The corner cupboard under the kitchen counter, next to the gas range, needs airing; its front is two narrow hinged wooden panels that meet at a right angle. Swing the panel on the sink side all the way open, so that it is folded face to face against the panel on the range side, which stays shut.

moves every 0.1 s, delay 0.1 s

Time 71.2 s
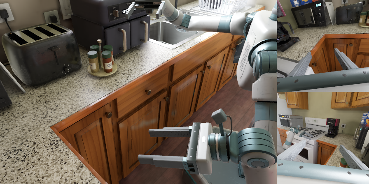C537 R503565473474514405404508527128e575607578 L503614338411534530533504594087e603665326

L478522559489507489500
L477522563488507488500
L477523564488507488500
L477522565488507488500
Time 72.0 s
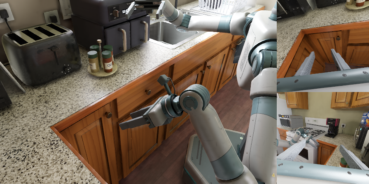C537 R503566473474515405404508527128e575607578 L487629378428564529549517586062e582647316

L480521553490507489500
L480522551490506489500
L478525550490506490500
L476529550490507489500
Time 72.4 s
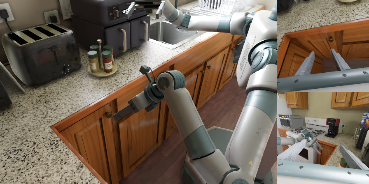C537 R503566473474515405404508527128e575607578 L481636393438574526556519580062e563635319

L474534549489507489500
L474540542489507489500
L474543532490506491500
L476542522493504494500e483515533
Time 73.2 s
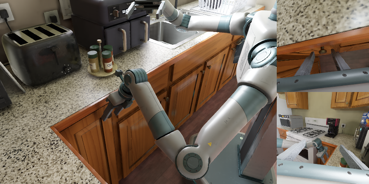C537 R503566474474515405404508527128e575607578 L466659414455588517568521570062e541641343

hold
hold
hold
hold
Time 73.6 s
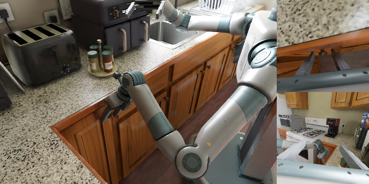C537 R503566473474515405404508527128e575607578 L464663414455588517568521570062e542642344

hold
hold
L502497500
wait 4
L501498501500500500460
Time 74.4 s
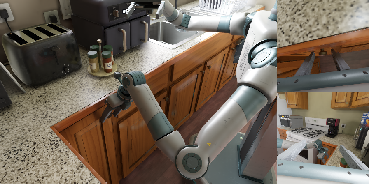C537 R503566473474515405404508527128e575607578 L464662414455587517568521570062e542642344

L501498501500500500460
L501498501500500500460
L501498500500500500490
L503498498500502500490
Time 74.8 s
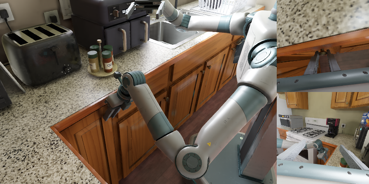C537 R503566473474515405404508527128e575607578 L464662414455588517568521570029e542642344

L507498492500505500490
L513498483500511500500
L520499472500517500500
L524499462500522500500
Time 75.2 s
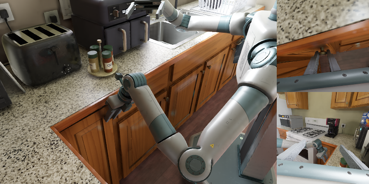C537 R503566474474514405404508527128e575607578 L466662412456587520572521566030e543641341

L525499456500525500500
L523499453499525500500e537472449
R501499501 L519499451499525500500e535470454
L515499453499523501500e530471462
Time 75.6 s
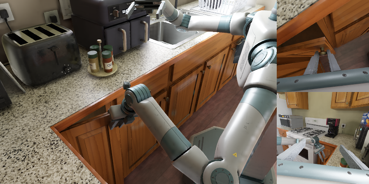C537 R503565473474514405404508527128e575607578 L473662401463587531586520546030e554634324

L511498460499519501500
L507498470499513501500
L503498482
hold
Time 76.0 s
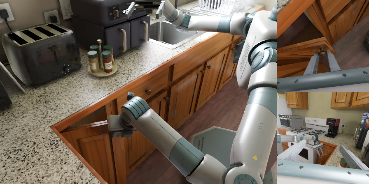C537 R503565473474515405404508527128e575607578 L477662388472588539595520524030e563625313

hold
L500498499500499501500
L500498499
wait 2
L500498499500498501540
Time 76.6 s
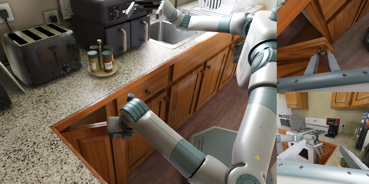C537 R503565473474515405404508527128e575607578 L477662386473588539596520520029e563624312

L501496499500498501540
L503488498499498501540
L507477498498498501540
L510460496493498501540
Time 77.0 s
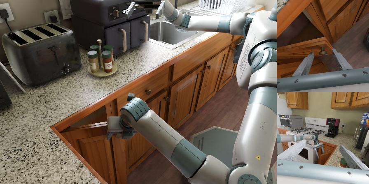C537 R503565473474515405404508527128e575607578 L478661385472588539595521522071e564623312

L513448498489497501540e482480504
L512448510486496501518e467493519
L511456525485496501500e454505535
L506473542485496501500e443511549
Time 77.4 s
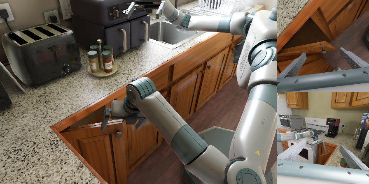C537 R503565473474514405404508527128e575607578 L481646386470591528594524522128e560617312

L502489554485496501500e440503554
L501511552484496501500e449495546
L502532541484496502500e463490534
L506544519485496502500e482495518
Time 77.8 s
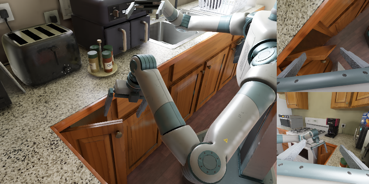C537 R503566474474514405404508527128e575607578 L481644401468594511593529522128e543619327

L509548498487496502500e497502505
L511537481490498501500
L512523469492499501500
L513510457494501501500
